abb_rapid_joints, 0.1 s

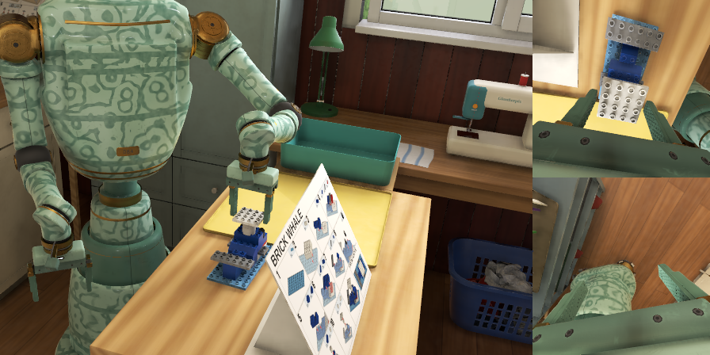R joints 3 -1 -6 96 36 -114 43, 358 -203 713, 0 0 -100, 0 -100 0, 110. L joints 49 34 -46 98 104 -135 51, 475 221 921, 0 0 -100, -69 -73 0, 73. Torso joints 368. Base. Camera 1562 -251 1579, -82 38 -43, 39 92 7
T_ROB_R: MoveAbsJ [3.0,-1.2,-5.7,95.6,36.2,-114.1,43.2], vmax, fine, tool0;
T_ROB_R: g_MoveTo 110.0;
T_ROB_L: MoveAbsJ [49.2,34.0,-45.5,98.3,104.3,-135.1,51.0], vmax, fine, tool0;
T_ROB_L: g_MoveTo 72.7;
Set_torso [367.6];
Set_base [0.0,0.0,0.0];

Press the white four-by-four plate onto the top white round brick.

T_ROB_L: MoveAbsJ [50.5,34.6,-46.0,99.2,106.7,-136.5,52.9], vmax, fine, tool0;
